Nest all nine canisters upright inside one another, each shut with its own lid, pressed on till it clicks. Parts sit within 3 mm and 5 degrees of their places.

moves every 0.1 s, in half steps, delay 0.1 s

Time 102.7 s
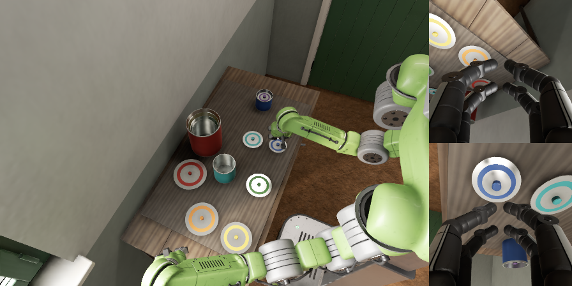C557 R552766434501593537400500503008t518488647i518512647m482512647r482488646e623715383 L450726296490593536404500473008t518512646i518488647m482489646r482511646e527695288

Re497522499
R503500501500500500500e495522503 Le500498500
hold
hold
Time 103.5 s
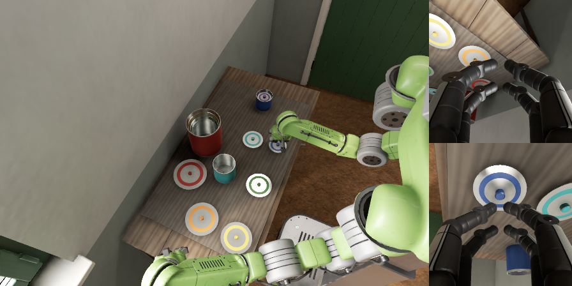C557 R553772434502593537400500505008t518488647i518512647m482512647r482488646e624719383 L450726296490593536404500473008t518512646i518488647m482489646r482511646e527695288

R503514501
R503508501
hold
hold
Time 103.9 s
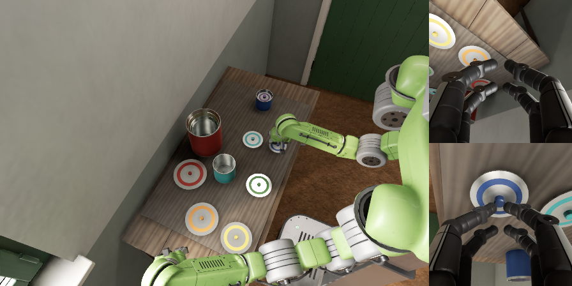C557 R553775434502593537400500504008t518488647i518512647m482512647r482488646e624720383 L450726296490593536404500473008t518512646i518488647m482489646r482511646e527695288

hold
Rt500506500i500494500m500495500r500504501
hold
Rt500501500i500497500m500495500r500505500
Rt500503499i500496498m500499499r500502499
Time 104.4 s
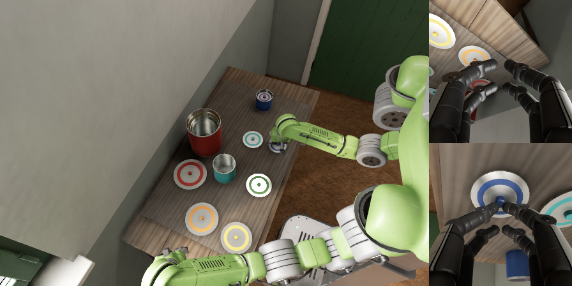C557 R553775434501593537400500504004t518491648i518510648m482508647r482491647e624720383 L450726296490593536404500473008t518512646i518488647m482489646r482511646e527695288

Rt500508496i500488494m500492496r500509495
Ri500489495r500508496
Ri500489495m500492496r500508496
Rt501508497i500488495m500491496r500509496
Ri500486494m500490496r500510496
Rt501509496i500485493m500489495r500511495
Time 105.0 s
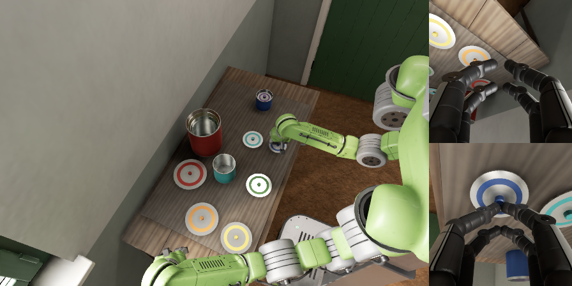C557 R553775434502593537400500504000t518493646i518508647m482506645r482494645e624720383 L450726296490593536404500473008t518512646i518488647m482489646r482511646e527695288

R502492499t500510495i500484492m500488494r500512494
R502478499t500511495i500482492m500487494r500514494
R497452504500498500500t500512494i500481491m500486493r500515493
R487426511500492500500t500513494i500480490m500484492r500516492
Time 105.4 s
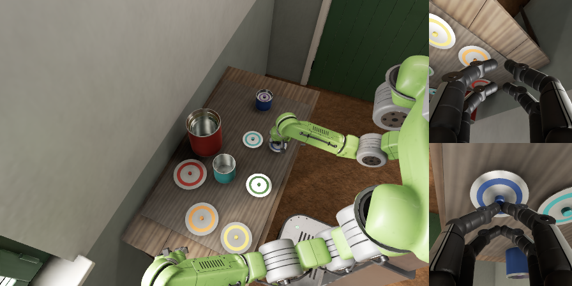C557 R553772434501593537400500504000t518493647i518508647m482506645r482495646e624720383 L450726296490593536404500473008t518512646i518488647m482489646r482511646e527695288

R471412519500482500500t500512494i500481490m500485493r500514492
R454414529500472500500
R445424538499464498500
R442434544500462500500r500514493
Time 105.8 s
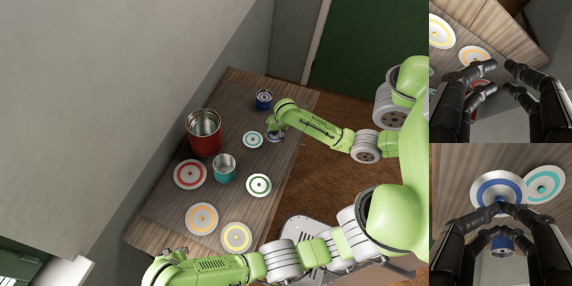C557 R545755439496593537401500489000t518493647i518508647m482506645r482495645e618716385 L450726296490593536404500473008t518512646i518488647m482489646r482511646e527695288

R445442556500462500500
R452448570500462500500
R467458587501462502500t501513494i500479490m500484492r500516492
R484472599501464502500t501516492i500476487m500480490r500520490
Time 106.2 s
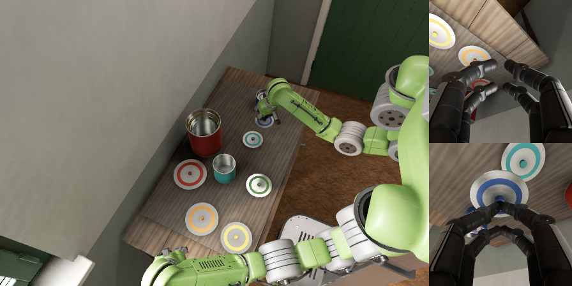C557 R534744451487593534407501462000t518493647i518508647m482505645r482495645e606713392 L450726296490593536404500473008t518512646i518488647m482489646r482511646e527695288

R498486606501464502500t501518490i500473484m500477487r500523487
R510496606501464502500t500521488i500469481m500474484r500526484
R520506604501462502500t500522487i500467479m500472482r500528482
R528514602501462502500t500523486i500466478m500472481r500529481
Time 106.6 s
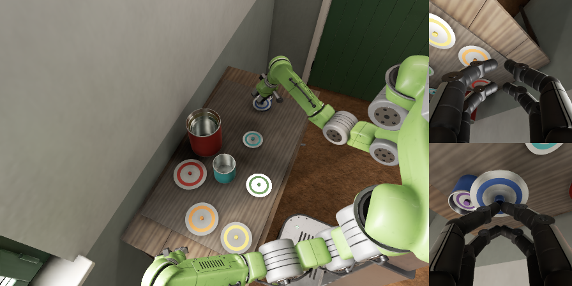C557 R533741470479593530418500442000t518493647i518508647m482505645r482495645e598712403 L450726296490593536404500473008t518512646i518488647m482489646r482511646e527695288

R529522595503464501500t500524486i500465477m500471481r500530481
R526530581503470501500t500524485i500464476m500470480r500531479
R520534559500478500500t500525485i500464475m500469479
R513532536500486500500
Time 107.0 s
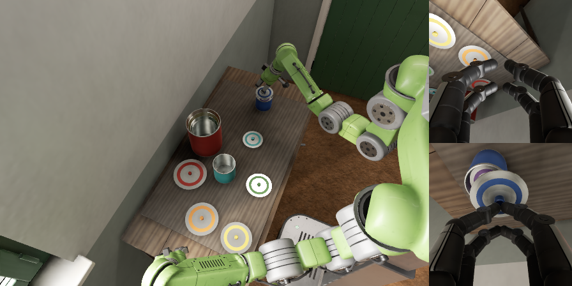C557 R538746491471593523438500422000t518493646i518508647m482505645r482495645e597712415 L450726296490593536404500473008t518512646i518488647m482489646r482511646e527695288

R506522517
R504510504503498501500t501523487i500467478m500472482r500529482
Rt501516491i500475485m500480489r500520488
Rt501512494i500481490m500487493r500514493
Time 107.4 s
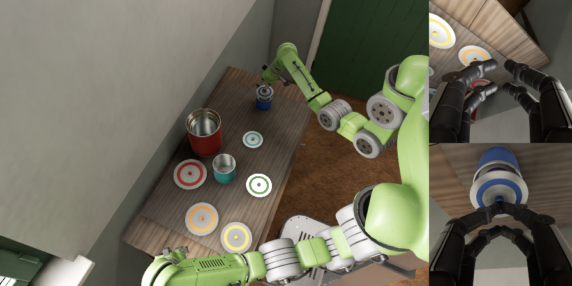C557 R539750495470593522442500419000t518493646i518508647m482505645r482495645e597713418 L450726296490593536404500473008t518512646i518488647m482489646r482511646e527695288

hold
R502506499m500486493
R503518501500498500500
R504524503
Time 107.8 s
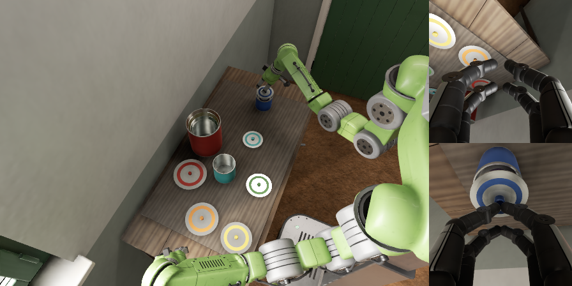C557 R539751495470593522441500419000t518493646i518508647m482505645r482495645e597713418 L450726296490593536404500473008t518512646i518488647m482489646r482511646e527695288

R504520503
R502518499
R502516499
R504516498
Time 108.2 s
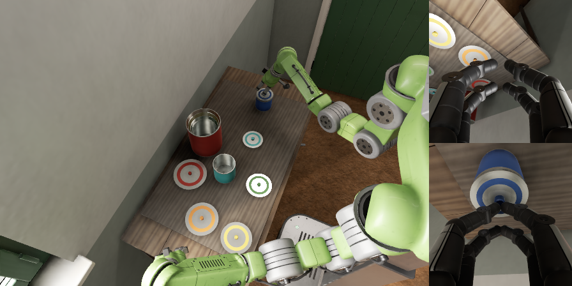C557 R539755495470593522442500418000t518493646i518508647m482505645r482495645e598715418 L450726296490593536404500473008t518512646i518488647m482489646r482511646e527695288

R504518498
R504524496t500514494i500480490m500484492r500516492
R504532496t500516492i500476487m500480489r500520489
R504536496t500519490i500473484m500477487r500523487
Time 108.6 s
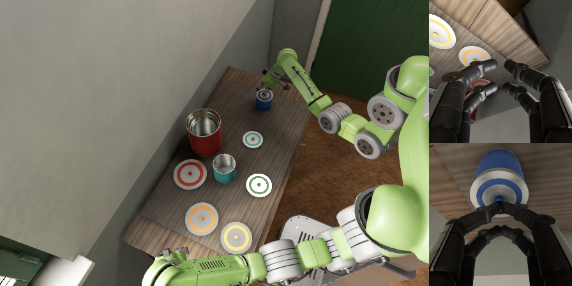C557 R539756495469592523442501419000t518493647i518508647m482505645r482495645e598716417 L450726296490593536404500473008t518512646i518488647m482489646r482511646e527695288

Rt501521488i500470481m500474484r500526484
Rt501523486i500467478m500471481r500529481
Rt501525485i500464476m500469479r500532479
hold
